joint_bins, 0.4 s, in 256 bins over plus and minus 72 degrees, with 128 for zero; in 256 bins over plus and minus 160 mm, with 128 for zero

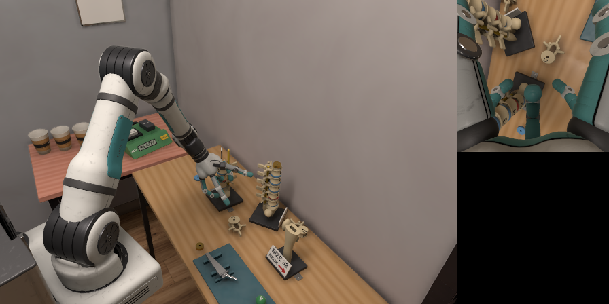R joints -26 37 109 -55 41 -53, 595 116 171, 33 -43 -84, -47 70 -55, 102, tips 0 -113 134, 103 -33 136, 25 35 146, 12 -17 93, -41 -14 146. Torso joints 733. Base. Camera -75 -541 963, 60 57 -56, 70 -72 1

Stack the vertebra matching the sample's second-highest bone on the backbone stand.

142 137 117 165 124 131 164 128 128 128 128 128 128 128 128 128 128 128 128 128 128 128 128 128 128 128
